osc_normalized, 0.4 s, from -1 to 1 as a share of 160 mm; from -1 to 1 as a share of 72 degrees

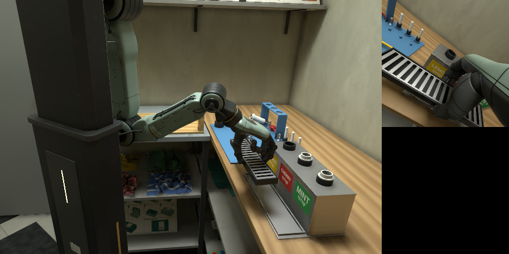R 225 -417 120, 8 -9 -99, 58 -80 12, 60, tips 19 16 149, 31 95 150, 8 95 150, -13 51 67. Base. Camera -560 -613 533, 81 45 -37, 49 -87 3

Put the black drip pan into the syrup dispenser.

[-0.407, -0.261, -0.214, -0.008, -0.005, 0.002, 0.22, 0.000, 0.000, 0.000, 0.000, 0.000, 0.000, 0.000, 0.000, 0.000, 0.000, 0.000, 0.000, 0.000, 0.000, 0.000]
